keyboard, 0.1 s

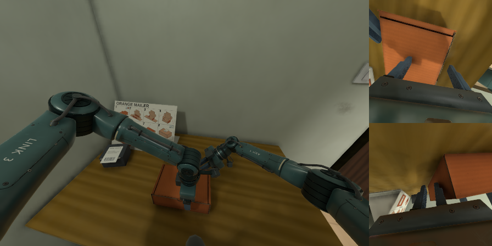R 68 518 402, -76 64 -12, 16 0 -99, 20. L 18 482 262, 2 99 12, -15 12 -98, 91. Base. Head 4 32. Camera 567, 0 53 85, 100 0 0

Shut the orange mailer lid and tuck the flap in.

L> f2 x1
